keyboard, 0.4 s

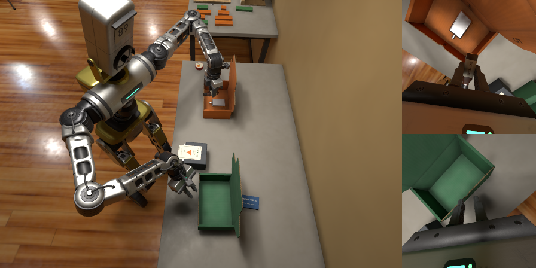R -24 979 333, 41 87 -28, -57 0 -82, 22. L 72 925 851, 0 100 0, 43 0 -90, 23. Base. Camera 1117, 1 84 54, 100 -1 0

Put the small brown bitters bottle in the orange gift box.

L> d45 f66 w20 i3 e23 l13 x5
